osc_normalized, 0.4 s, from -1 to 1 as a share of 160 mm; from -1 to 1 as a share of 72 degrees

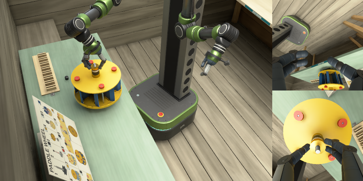R 652 118 235, 0 0 -100, 65 -76 0, 36, tips 0 -27 146, 12 26 147, -12 26 147. L 235 479 202, 18 -30 -94, 87 50 0, 45, tips 0 32 129, 12 -30 130, -12 -31 131. Base. Camera 1232 1142 1230, -45 -54 -71, -76 64 -1

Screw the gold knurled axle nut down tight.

[0.003, 0.002, -0.007, -0.002, -0.001, -0.364, 0.71, 0.000, 0.066, -0.023, 0.000, -0.040, -0.016, 0.000, -0.046, -0.014, 0.001, 0.002, -0.001, 0.000, 0.000, 0.000, 0.28, 0.000, 0.000, 0.000, 0.000, 0.000, 0.000, 0.000, 0.000, 0.000, 0.000, 0.000, 0.000]
